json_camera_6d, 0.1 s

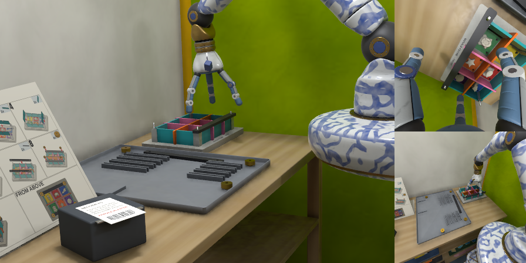R 46 -82 1892, 15 97 18, -86 4 51, 142, tips 0 -82 147, 70 40 147, -70 41 147. Base. Camera 1286, -4 -97 -24
{"arm": {"position": [0.046, -0.082, 1.892], "rotation": [-0.486, 0.226, -0.844, -0.862, 0.038, 0.506], "gripper": 0.142, "thumb": [0.000, -0.082, 0.147], "index": [0.070, 0.040, 0.147], "middle": [-0.070, 0.041, 0.147]}, "base": [0.000, 0.000, 0.000]}

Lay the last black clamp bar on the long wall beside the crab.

{"arm": {"position": [0.044, -0.081, 1.889], "rotation": [-0.494, 0.225, -0.840, -0.858, 0.035, 0.513], "gripper": 0.142, "thumb": [0.000, -0.078, 0.147], "index": [0.069, 0.040, 0.147], "middle": [-0.069, 0.040, 0.147]}, "base": [0.000, 0.000, 0.000]}
